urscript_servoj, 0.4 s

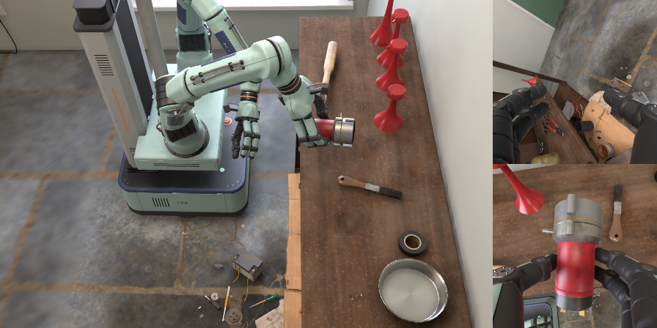R joints 66 11 73 51 -70 116 51, 529 -514 998, 48 -2 -88, -19 -98 -8, 46, tips 0 -34 176, 15 36 178, -15 34 177. L joints -83 41 -38 126 -57 -59 91, 286 -324 637, -11 -85 -51, -45 50 -74, 85, tips 0 55 176, 15 -52 178, -15 -53 178. Torso joints 72. Camera 428 -1409 2081, -7 58 -81, 100 5 -5
servoj([1.1531, 0.1839, 1.2786, 0.8962, -1.2183, 2.0240, 0.8951]) # right
rq_move(177) # right
set_thumb([0.000, -0.034, 0.176]) # right
set_index([0.015, 0.036, 0.178]) # right
set_middle([-0.015, 0.034, 0.177]) # right
servoj([-1.4446, 0.7225, -0.6576, 2.1937, -0.9881, -1.0367, 1.5892]) # left
rq_move(112) # left
set_thumb([0.000, 0.055, 0.176]) # left
set_index([0.015, -0.052, 0.178]) # left
set_middle([-0.015, -0.053, 0.178]) # left
set_torso([0.072])

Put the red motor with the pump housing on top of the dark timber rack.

servoj([0.8393, 0.3001, 1.2511, 0.8128, -1.6020, 2.1696, 1.0149]) # right
rq_move(202) # right
set_thumb([0.000, -0.004, 0.165]) # right
set_index([0.015, 0.009, 0.170]) # right
set_middle([-0.015, 0.011, 0.171]) # right
servoj([-1.4434, 0.7243, -0.6566, 2.1944, -0.9854, -1.0388, 1.5866]) # left
set_thumb([0.000, 0.056, 0.176]) # left
set_index([0.015, -0.053, 0.178]) # left
set_torso([0.073])
